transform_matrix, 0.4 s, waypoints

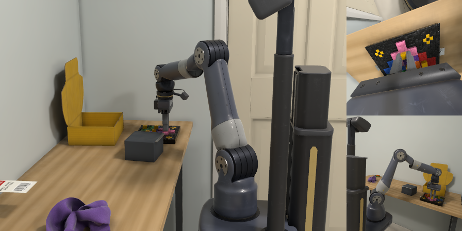R 344 -371 39, 0 0 -100, 0 100 0, 15. Base. Camera 75 1483 585, 12 -96 -26, -99 -13 -1
matrix: -1.000 -0.004 -0.004 0.344 -0.004 1.000 -0.001 -0.371 0.004 -0.001 -1.000 0.039; gripper: 0.015
base: 0.000 0.000 0.000

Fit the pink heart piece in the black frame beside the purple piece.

matrix: -1.000 -0.004 -0.003 0.344 -0.004 1.000 -0.001 -0.371 0.003 -0.001 -1.000 0.033; gripper: 0.000
base: 0.000 0.000 0.001
